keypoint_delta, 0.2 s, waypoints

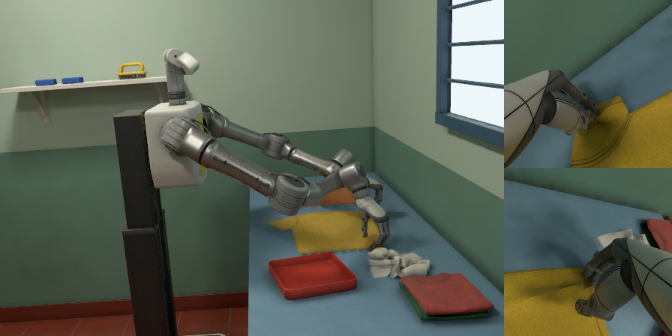R 381 649 1648, -15 98 15, 69 21 -69, 39, tips 14 23 134, 25 78 136, 6 79 135, -11 80 132. L 449 638 1936, 0 100 0, -100 0 -1, 0, tips 20 -57 130, 29 -61 137, 5 -45 129, -11 -52 132. Base. Camera 1482, -2 22 98, 100 7 0

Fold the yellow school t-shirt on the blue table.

R500507500497499503504501497t500500500i500501500m500500500r500500500 L500500500t503470480i490531484m500500500r500500500 B500500500
